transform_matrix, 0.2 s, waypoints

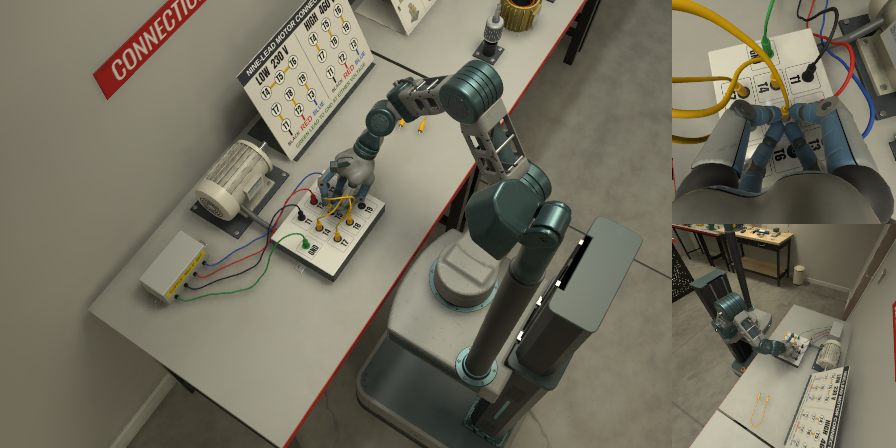R 430 -25 74, 15 58 -80, 54 -73 -43, 12, tips 0 -17 157, 22 0 157, 0 14 156, -12 0 156. Base. Camera -76 613 1539, 29 -36 -89, -83 -55 -5
matrix: 0.830 0.536 0.154 0.430 0.363 -0.728 0.582 -0.025 0.424 -0.427 -0.798 0.074; gripper: 0.012; thumb: 0.000 -0.017 0.157; index: 0.022 0.000 0.157; middle: 0.000 0.014 0.156; ring: -0.012 0.000 0.156
base: 0.000 0.000 0.000

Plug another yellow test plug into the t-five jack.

matrix: 0.830 0.536 0.154 0.430 0.363 -0.728 0.582 -0.025 0.424 -0.427 -0.799 0.074; gripper: 0.000; thumb: 0.000 0.003 0.145; index: -0.009 0.000 0.138; middle: 0.000 -0.014 0.137; ring: 0.016 0.000 0.136
